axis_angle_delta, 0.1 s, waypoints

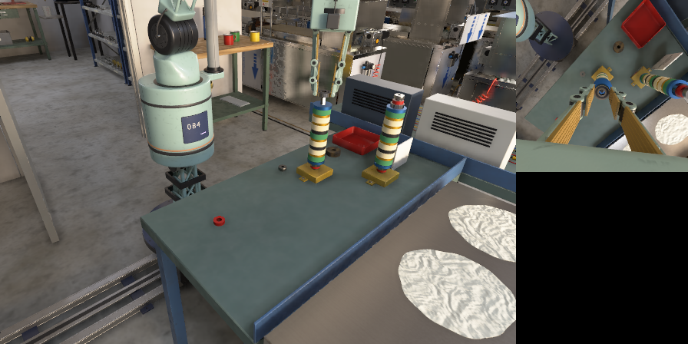R 651 144 307, 0 0 -100, 80 60 0, 38. Camera 1252 -669 609, -63 58 -52, 67 74 2

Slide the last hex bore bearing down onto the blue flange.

position: -0.1 0.0 -1.5; rotation: -0.14 -0.99 -0.05 0.1; gripper: 3.0
